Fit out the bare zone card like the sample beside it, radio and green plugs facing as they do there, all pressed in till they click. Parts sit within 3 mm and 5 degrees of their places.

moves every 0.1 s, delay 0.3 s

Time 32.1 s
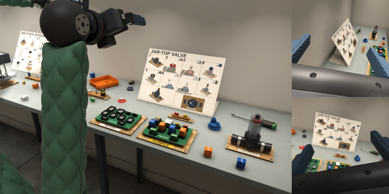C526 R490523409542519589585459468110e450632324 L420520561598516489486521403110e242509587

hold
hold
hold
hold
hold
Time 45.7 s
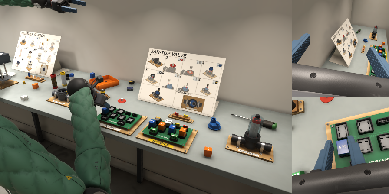C526 R454620486532570564590500456048e474609333 L420520561598516489486521403110e241509586

R446494520
R445498520500499500500
R445500519
R446501518e487520556
R453502516e507493552
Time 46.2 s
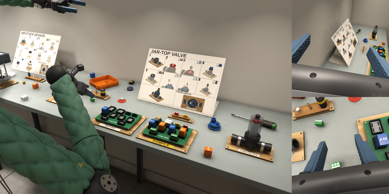C526 R429614496531570564590500456054e470622360 L420520561598516489486521403110e241509586

R459501515e523469551
R462501514500499501500e527459552
R457502515e521459560
R450503517e511464570
R446502519500499500500e499470575
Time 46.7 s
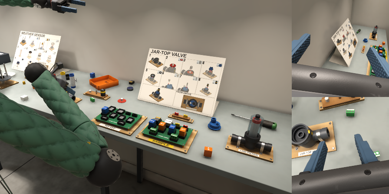C526 R405615505531569565590500457054e473618387 L420520561598516489486521403110e241509586

R445502519e488480572
R445502519e479487569
R444502519e476483570
R446502519e478469571
R445501519500499500500e476455575
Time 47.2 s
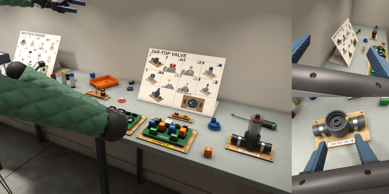C526 R378617515530569565591500458054e471605425 L420520561598516489486521403110e241509586

R445502519e472448574
R445502519499499501500e467446570
R448501518500499501500e464444564
R452501516e462443557
R463500512500499500500e467451543
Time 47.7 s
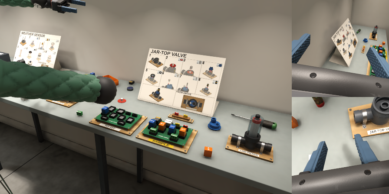C526 R350619525530569565591500458054e456584462 L420520561598516489486521403110e242509586

R474499508e476465528
R487499503e489482513
hold
hold
hold
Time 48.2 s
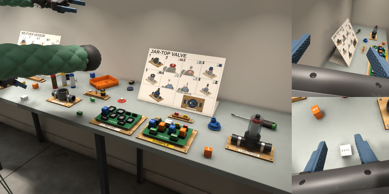C526 R333620531530569566591500459054e440562483 L420520561598516489486521403110e242509587

R504521498500502500500e497490504
R507540498500504500500e495497504
R506540499500504500500e497508501
R502527498e499515498
R501512498
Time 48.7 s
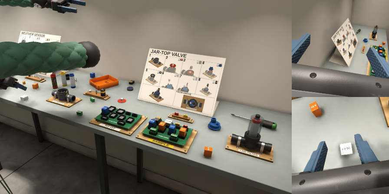C526 R335628531531569565590500457054e439560484 L420520561598516489486521403110e242509587

hold
hold
hold
R499499499500500500460
R500499499500500500460
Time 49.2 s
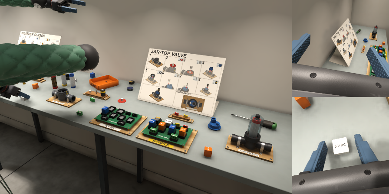C526 R336635531532570564589500455054e438564484 L420520561598516489486521403110e242509587

R500498499500500500460
R500498498500500500460
R500498498500500500472
R500499498
R500496499
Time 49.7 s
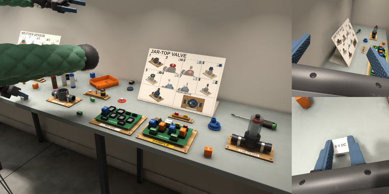C526 R336635531532570564589500455027e438564484 L420520561598516489486521403110e242509587

R500485499
R501470499
R505455497e511476497
R512448494e518468493
R526450491
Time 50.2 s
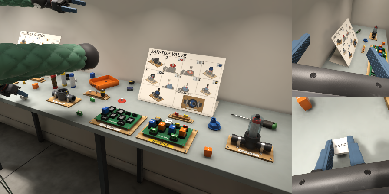C526 R336630531532570564589500455027e439561484 L420520561598516489486521403110e242509587

R538460487e539466474
R548471484e542452469
R553481483e545453462
R555491482e546469455
R556499481e546487449
